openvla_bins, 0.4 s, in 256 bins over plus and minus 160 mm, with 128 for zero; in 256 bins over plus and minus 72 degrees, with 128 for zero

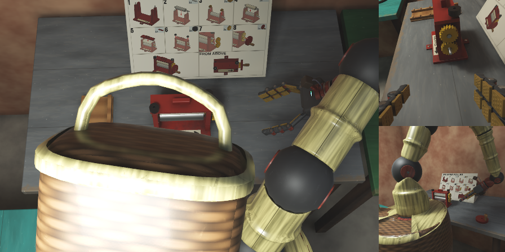R 217 -35 1421, -78 27 56, 3 -89 46, 100. Base. Camera 1414, 0 -39 -92

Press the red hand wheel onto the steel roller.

166 141 120 122 157 123 194 128 128 128
